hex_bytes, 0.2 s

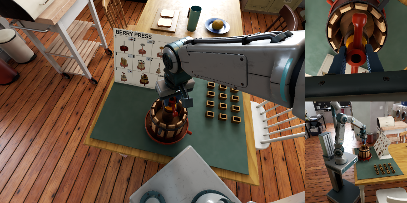R 69 474 266, 1 100 1, -94 1 -33, 32. Base. Head 52 61. Camera 763, 0 87 49, 100 0 0

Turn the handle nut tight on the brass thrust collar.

8018008007FF7EDC1EFF5800800800800800
